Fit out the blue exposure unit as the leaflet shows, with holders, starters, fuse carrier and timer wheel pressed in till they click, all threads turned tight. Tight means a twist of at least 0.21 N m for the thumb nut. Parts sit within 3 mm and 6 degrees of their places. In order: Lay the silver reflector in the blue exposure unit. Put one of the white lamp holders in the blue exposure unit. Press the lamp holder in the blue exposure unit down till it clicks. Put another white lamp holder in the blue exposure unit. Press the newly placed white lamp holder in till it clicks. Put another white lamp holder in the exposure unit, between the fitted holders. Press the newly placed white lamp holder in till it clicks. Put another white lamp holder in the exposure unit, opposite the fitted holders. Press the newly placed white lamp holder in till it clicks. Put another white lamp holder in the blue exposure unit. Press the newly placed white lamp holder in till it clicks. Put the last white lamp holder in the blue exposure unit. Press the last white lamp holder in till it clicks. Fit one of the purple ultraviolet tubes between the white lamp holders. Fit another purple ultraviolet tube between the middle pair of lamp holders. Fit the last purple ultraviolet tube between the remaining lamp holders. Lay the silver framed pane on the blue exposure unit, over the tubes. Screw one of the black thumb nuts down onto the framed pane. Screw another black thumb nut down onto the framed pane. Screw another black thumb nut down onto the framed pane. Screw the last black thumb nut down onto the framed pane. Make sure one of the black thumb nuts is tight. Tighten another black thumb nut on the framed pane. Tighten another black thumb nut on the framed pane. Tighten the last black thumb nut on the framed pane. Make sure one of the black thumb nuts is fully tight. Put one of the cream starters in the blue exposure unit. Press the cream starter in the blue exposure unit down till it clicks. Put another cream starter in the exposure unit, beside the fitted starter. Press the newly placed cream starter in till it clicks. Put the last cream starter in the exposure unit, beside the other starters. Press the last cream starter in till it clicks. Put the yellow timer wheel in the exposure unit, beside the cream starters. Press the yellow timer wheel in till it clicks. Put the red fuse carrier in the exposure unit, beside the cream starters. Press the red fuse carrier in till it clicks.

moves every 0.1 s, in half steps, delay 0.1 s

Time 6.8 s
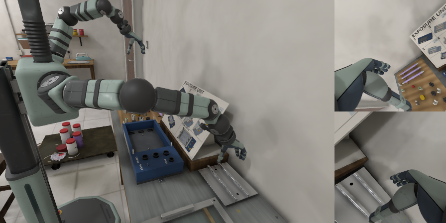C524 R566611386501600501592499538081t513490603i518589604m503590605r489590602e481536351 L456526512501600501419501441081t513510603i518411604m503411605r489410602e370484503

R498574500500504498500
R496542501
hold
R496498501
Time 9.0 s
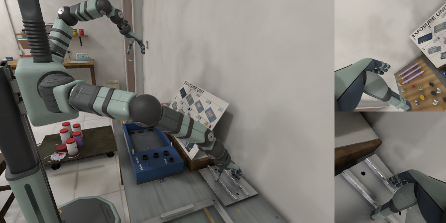C524 R567633387501600501593498536079t513493604i518585606m503585605r490586602e485549358 L456526512501600501419501441081t513510603i518411604m503411605r489410602e370484503

Rt500505500i500498500m500495500r500495500
R496498501t500505500i500498500
Rt500504500i500499499m500495500r500495500
Rt500504500i500504499m500495500r500495500
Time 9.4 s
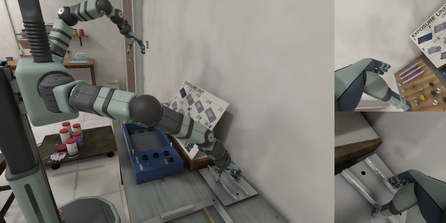C524 R567634386501600501593499536070t513498605i517581607m503581605r490582602e485549359 L456526512501600501419501441081t513510603i518411604m503411605r489410602e370484503

Rt500505500i500507498m500495500r500495500
Rm500495500r500495500
Rt500507501i500499500m500498500r500499500
Rt501523499i500490502m500494499r500497500
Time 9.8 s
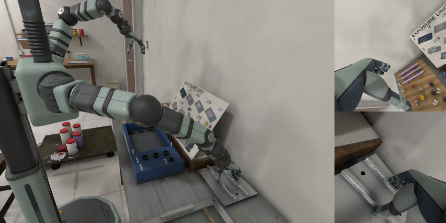C524 R567634386501600501593499536069t513500604i517585606m503578605r490577602e485549359 L456526512501600501419501441081t513510603i518411604m503411605r489410602e370484503

Rt502538495i500481503m500490499r500496500
R498492500t502540493i500483502m500487499r500493500
R498488500t502540492i499483501m500486499
R496478501t501539492
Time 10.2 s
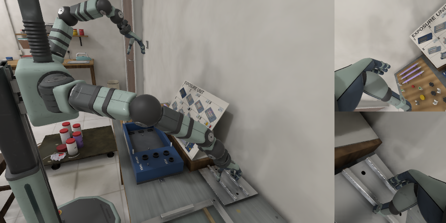C524 R567633386501600501593499536063t514503605i517579607m503578605r489578602e485549358 L456526512501600501419501441081t513510603i518411604m503411605r489410602e370484503

R496470501r501493500
R496462501500500500500i500483501
R496462501
R498474500
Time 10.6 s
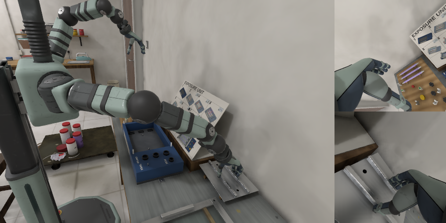C524 R567627386501600501593499536062t514504605i517579607m503578605r489578602e485545357 L456526512501600501419501441081t513510603i518411604m503411605r489410602e370484503

R496490501
R496496501t499538492m501485498
hold
R493492496
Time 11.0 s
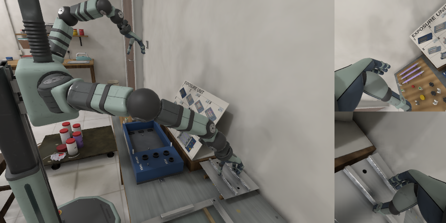C524 R567625387501600501593499536062t514504605i517579607m503578605r489578602e484543356 L456526512501600501419501441081t513510603i518411604m503411605r489410602e370484503

R469472472
R441456448e457480411
R419458441e438498391
R409468445500498500500t498538492i501483501
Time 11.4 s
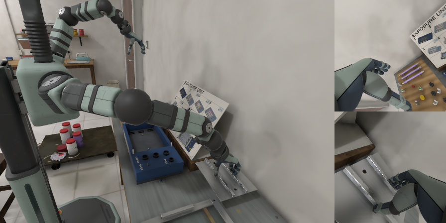C524 R559619379502600500593498536062t514504605i517579607m503578605r490578602e479540345 L457526512500600500419501441081t513510603i518411604m503411605r489410602e370485503

R404474450
R405480454499498502500
R404482457
R401482461
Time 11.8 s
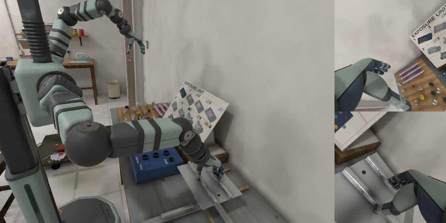C524 R539614367502600500593499537062t512503605i518578607m503578605r490578602e461552323 L456526512501600501419501441081t513510603i518411604m503411605r489410602e370485503

R397482483
R403482514496500501500
R420486551
R438492580
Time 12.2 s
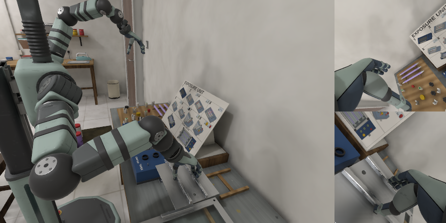C524 R518611367502600499593499537062t512503605i518578607m504578605r490578602e444568317 L456526511501600501419501441081t513510603i518411604m503411605r489410602e370485503

R452496595
R458496600
R458496600500498500500
R457496598
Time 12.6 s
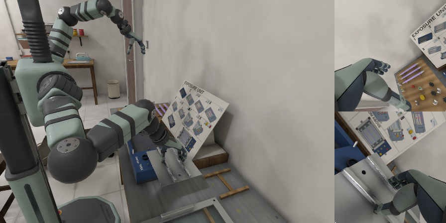C524 R508611388501600498593500537062t512503605i518578607m504578605r490578602e453559319 L457526512500600501419501441081t513510603i518411604m503411605r489410602e371485503

R457494598500500500500
R458494600
R459496600498500500500
R459496600e566424659
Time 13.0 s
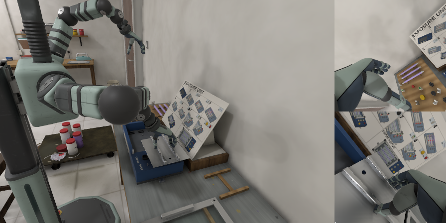C524 R499611410501600497593500538062t512503605i518578607m504578605r490578602e474536338 L456526512501600501419501441081t513510603i518411604m503411605r489410602e371485503

R456494601t501539492i499485501
R453496597
R446496595500498500500
R441496592e478462655
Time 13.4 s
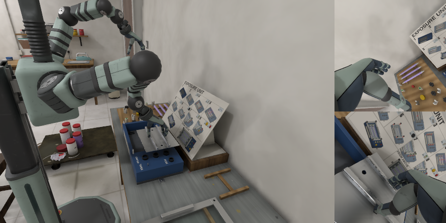C524 R489611432501600497592501538062t512504605i517578607m503578605r490578602e484522374 L456526512501600501419501441081t513510603i518411604m503411605r489410602e370484503

R436500589e459466651
R438506580e445476636
R451526556500500500500e460502602
R471540533
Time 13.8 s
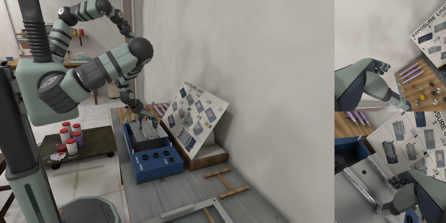C524 R476612451501600496592501539062t512504605i517578607m503578605r490578602e476514407 L456526512501600500419501441081t513510603i518411604m503411605r489410602e370484503

R487528513
R498508500
hold
hold
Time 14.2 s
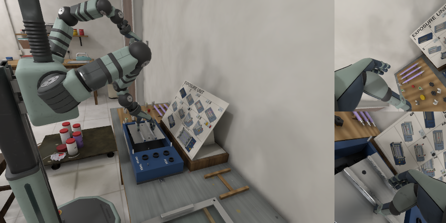C524 R474618454500600496592501538062t512504605i517578607m503578605r490578602e473518416 L456526512501600501419501441081t513510603i518411604m503411605r489410602e370484503

hold
Rt502539492r500492501
hold
R500500498
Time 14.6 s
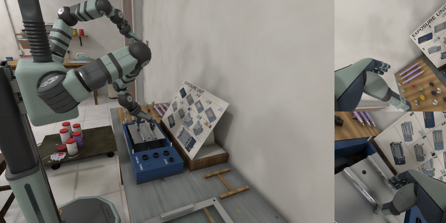C524 R473618453500600496592501539062t512504605i517578607m503578605r489578602e474518416 L456526512501600500419501441081t513510603i518411604m503411605r489410602e370484503

hold
hold
hold
R498508499498502499500r500494500
R496520499495504497500
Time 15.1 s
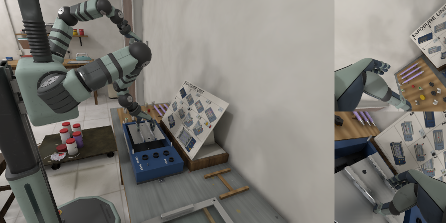C524 R474618453500600496592501539062t513503605i517578607m503578605r489578602e474518416 L456526512501600500419501441081t513510603i518411604m503411605r489410602e370484503

R496534501497504497500
R498544499
R500546498
R500538498500500500500
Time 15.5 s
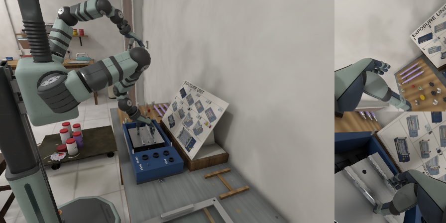C524 R473625453502600494593501536062t513504605i517578607m503578605r489578602e473524422 L456526512501600500419501441081t513510603i518411604m503411605r489410602e370484503

R499528496
R498520499
R498514499
R498508499
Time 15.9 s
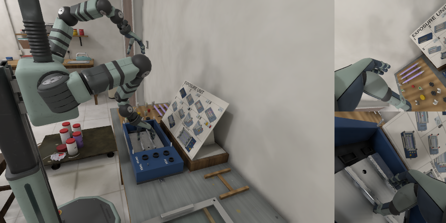C524 R473633453502600494593501536062t513504605i517578607m503578605r489578602e473530424 L456526512501600501419501441081t513510603i518411604m503411605r489410602e370484503

R498506499
R498504500t500538492r501493500
R500502500
hold
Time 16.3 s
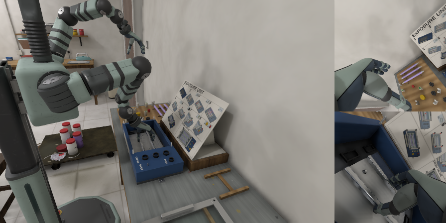C524 R473635454502600494593501536062t513504605i517578607m503578605r489578602e473532425 L456526512501600500419501441081t513510603i518411604m503411605r489410602e370484503

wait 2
Rt499520499i500492501m500493500r500496500
R498496499t500500501i500499500m500499500r500499500
Rt500499500i500501500m500501500r500501500
hold
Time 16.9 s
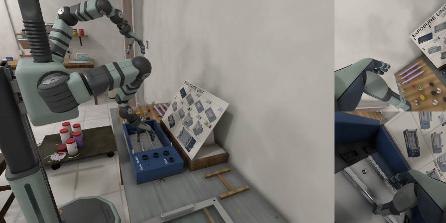C524 R474635454502600494593501536065t513501605i517579607m503578605r489578602e473532425 L456526512501600500419501441081t513510603i518411604m503411605r489410602e370484503

Rt500501500i500501500m500501500r500502500
R498496499i500501500m500501500r500502500
R498482499t500496500i500502499m500506500r500506500
R499468496t500490499i500505499m500508500r500507500
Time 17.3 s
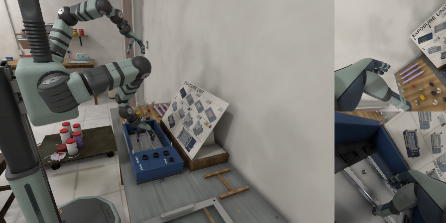C524 R473634454502600494593501536067t513501605i517581607m503580605r489580602e473532425 L456526512501600500419501441081t513510603i518411604m503411605r489410602e370484503

R506456490500498500500t500491499i500506498m500506500r500506500
R514448480502494501500t500495499i501508498e519458448
R527442467504490501500e532454417
R537442455504486501500e532452392
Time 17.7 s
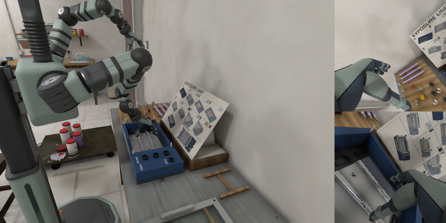C524 R476624451501600495592501539081t513492604i517585606m503587605r489587602e475524419 L456526512501600500419501441081t513510603i518411604m503411605r489410602e370484503

R542442449502486501500i500503499e531460370
R544442449502486501500e524472355
R546442448504484501500i500501500
R544444449504484501500i500499500
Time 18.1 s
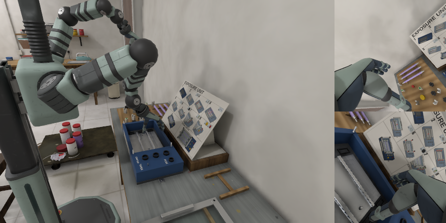C524 R486611440502600498587500549081t513492604i518589604m503587605r489587602e481515391 L456526512501600500419501441081t513510603i518411604m503411605r489410602e370484503

R544444449504484501500i500498501
R540448452502486501500
R524468472502490501500
hold
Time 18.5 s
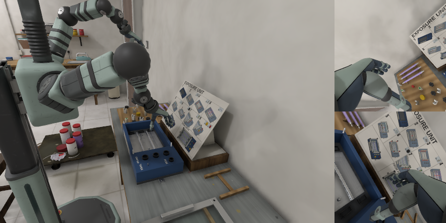C524 R496599429501600501581498558081t513492604i518587605m503587605r489587602e478516358 L456526511501600501419501441081t513510603i518411604m503411605r489410602e370484503

hold
hold
hold
R497498497
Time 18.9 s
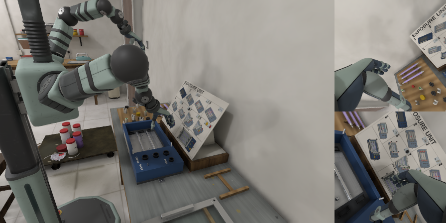C524 R496599430501600501581499559081t513492604i518587605m503587605r489587602e477517354 L456526512501600500419501441081t513510603i518411604m503411605r489410602e371485503

R497494497 L495494497
R498482499e503486503 L496482499e504484499
R496466501e503468505 L496468501e504468501
R496454501e501456506 L496454501e504458499
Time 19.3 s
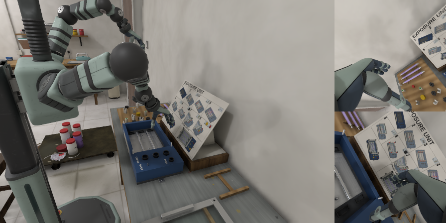C524 R496596429501600501581499559081t513492604i518587605m503587605r489587602e477516354 L456523512501600501419501441081t513510603i518411604m503411605r489410602e370483502

R496446501e499452502 L496446501e505456495
R498450500e500456502 L496450499e505458495
R498456499e501460504 L496458499e504460499
R498460499e503460503 L498462500e504462501
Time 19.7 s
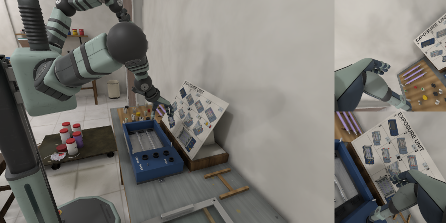C524 R496585429501600501581499559081t513492604i518587605m503587605r489587602e476506354 L456512512501600501419501441081t513510603i518411604m503411605r489410602e371473502

R498460500e503460505 L498460500e504460501
R498466500e506464507 L496466501e503462505
R496480501e506476507 L496480501e501474506
Re503492505
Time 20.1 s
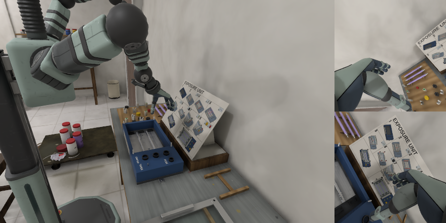C524 R496577429501600501581499559081t513492604i518587605m503587605r489587602e477497354 L456504512501600501419501441081t513510603i518411604m503411605r489410602e371464502

hold
R498496500
L496498499
hold
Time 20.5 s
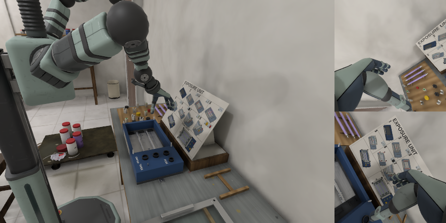C524 R496578429501600501581499559081t513492604i518587605m503587605r489587602e477496354 L456505512501600501419501441081t513510603i518411604m503411605r489410602e371463503

B500501497
B498504489
B497507477
B495511466
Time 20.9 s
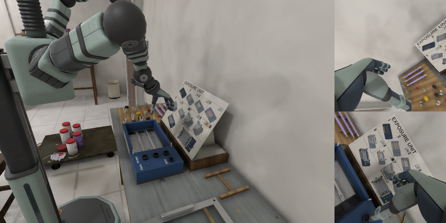C524 R496578427501600501582499557081t513492604i518587605m503587605r489587602e475496353 L458505510500600501418501443081t513510603i518411604m503411605r489410602e371463503

B494515456
B493518447
B492520439
B492522434
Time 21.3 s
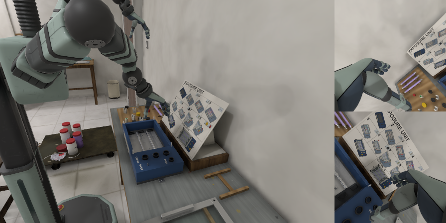C524 R490577413501600501589499545081t513492604i518587605m503587605r489587602e461496344 L464504500501600500410501456081t513510603i518411604m503411605r489410602e377463506

B491524428
B491525425
B491526423
B491526423
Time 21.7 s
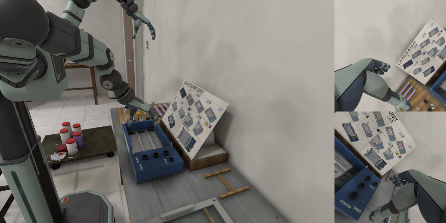C524 R477577393501600501597499524081t513492604i518587605m503587605r489587602e435496332 L472505484501600500403501477081t513510603i518411604m503411605r489410602e388463508

B491525424
B491524428
B492522435
B492519441
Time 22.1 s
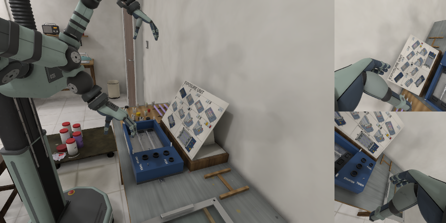C524 R460577376501600501600499501081t513492604i518587605m503587605r489587602e404496326 L476504466501600500400501499081t513510603i518411604m503411605r489410602e400463509

B493517448
B495514458
B496510468
B497507478
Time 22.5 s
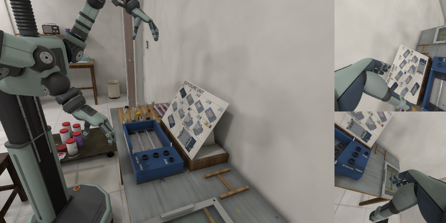C524 R447577367502600501599499486081t513492604i518587605m503587605r489587602e383496326 L476504454501600500401501514081t513510603i518411604m503411605r489410602e408463507

B498504489
hold
hold
hold
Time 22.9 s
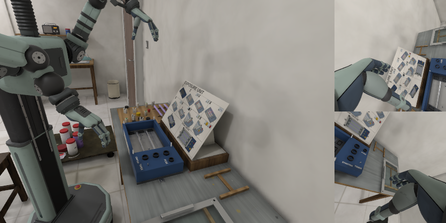C524 R445577366501600501599499483081t513492604i518587605m503587605r489587602e377496327 L476505452501600500401501517081t513510603i518411604m503411605r489410602e410463507

hold
hold
hold
Lm500502500
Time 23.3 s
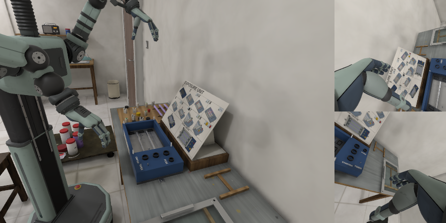C524 R445577366501600501599499484081t513492604i518587605m503587605r489587602e377496327 L476505452501600500401501517081t513510603i518411604m503411605r489410602e410463507

Li498500500m500517498r500511501
Li496500500m500540486r500539494
Li496500500m501548466r501552474
Li497500500m502535461r502543458
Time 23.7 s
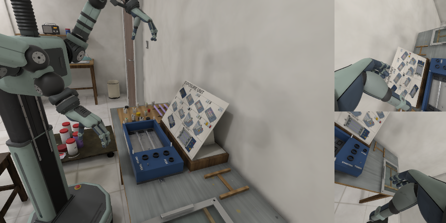C524 R445577366502600501599499484081t513492604i518587605m503587605r489587602e377496327 L476505452501600500401501517073t513510603i515411604m503439599r489434601e410463507

Lm502515470r502521460
hold
hold
L501540522499502496500t500499500r500500497
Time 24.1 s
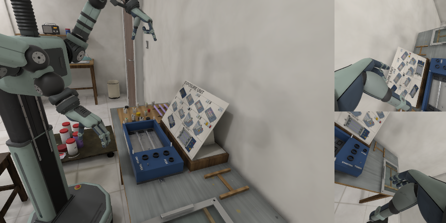C524 R445577366501600501599499483081t513492604i518587605m503587605r489587602e377496327 L476505452501600500401501517061t513511603i513411604m505463563r492467558e410463507

L506582544499504494500t500496501i500503501
L508596554499504494500t500493501i500507501
L508594554498504492500t500491501i500510501
L505592550498504492500t500489500i500511500
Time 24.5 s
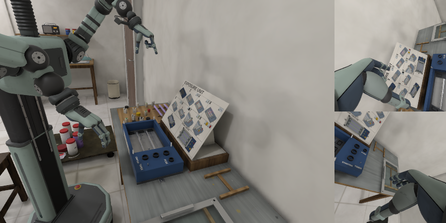C524 R445577366501600501599499484081t513492604i518587605m503587605r489587602e378496327 L478522460505600499402505520053t513506604i513416605m505463562r492467556e413469518

L505594548499504494500t500489500i500510500
L507594548498504492500t500489500i500511500e521558557
L507592548496504493500t500489500e519562555
L507594548496504493500t500494500i500506500e514564552
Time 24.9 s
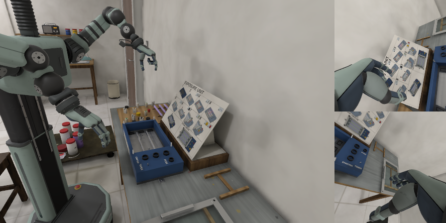C524 R445577366502600501599499484081t513492604i518587605m503587605r489587602e377496327 L480543470511599498403511522034t513493604i513430605m505463562r492467556e417479532

L507596550498504492500t500496500i500505500e509566549
L507594550498504492500t500498500e503570549
L505592548499504494500t500498500e497574550
L501592549499504494500t500497500i500504500r500500499
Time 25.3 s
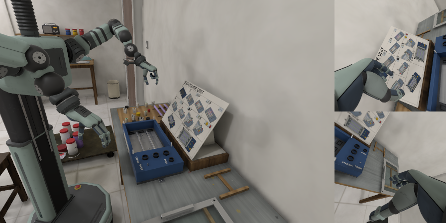C524 R445577366501600500599499483081t513492604i518587605m503587605r489587602e377496327 L483564481516599496405516525025t513487604i513435605m505463562r492467556e418494543

L495594548496504493500t499500500i499500500
L487590548496504491500t500498500i500502500
L477588551498504492500t499500500i500499500
L467588551498504492500t500499500i500499500
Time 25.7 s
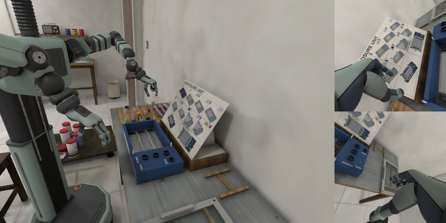C524 R445577366501600500599499484081t513492604i518587605m503587605r489587602e377496327 L481585492521598494406521527023t513486604i513437605m506463562r492467555e414511555

L460584548496504493500
L456582549496504493500
L456580549496504491500
L454582550498504490500
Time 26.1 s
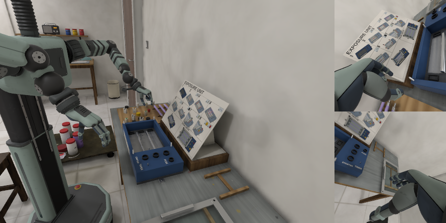C524 R445577366502600500599499483081t513492604i518587605m503587605r489587602e377496327 L472604504525597492408526529023t512485604i513436605m506463562r492467555e402525563

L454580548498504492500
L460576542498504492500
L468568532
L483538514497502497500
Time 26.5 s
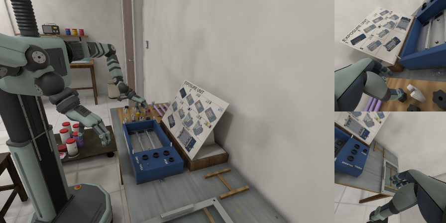C524 R445577366502600500599499483081t513492604i518587605m503587605r489587602e378496327 L463622514529595491410531532023t512485604i513436605m506463562r492467555e400531564

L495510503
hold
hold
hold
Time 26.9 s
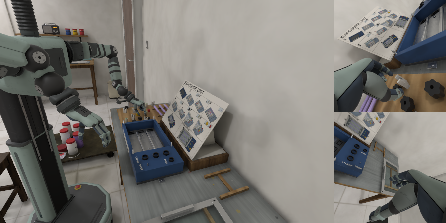C524 R445577366501600500599499484081t513492604i518587605m503587605r489587602e378496327 L462626515530595489411532532023t512485604i513436605m506463562r492467555e403533562

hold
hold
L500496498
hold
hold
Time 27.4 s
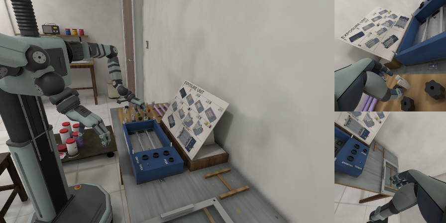C524 R445577366501600500599499483081t513492604i518587605m503587605r489587602e378496327 L462625515530595489411532532023t512485604i513436605m506463562r492467555e403533562

hold
L522502507502492500500
L544504514504484499500
L533504511
L509500502500496500500
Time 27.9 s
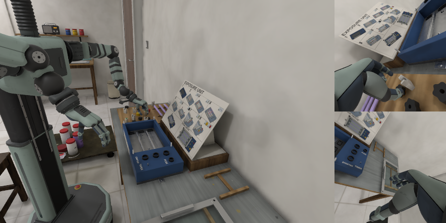C524 R445577366502600500599499483081t513492604i518587605m503587605r489587602e378496327 L467626517531595492409532527023t512485604i513436605m506463562r492467555e407533560

L498498500
hold
L496500499
L497510486
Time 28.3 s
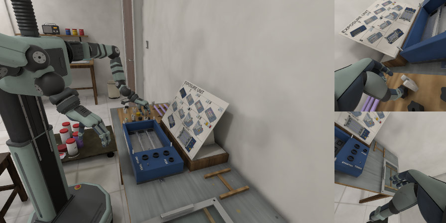C524 R445577366502600500599499484081t513492604i518587605m503587605r489587602e377496327 L469626517531595493409532525023t512485604i513436605m506463562r492467555e408533560

L497520476
L497526480
L498526490
L498516499
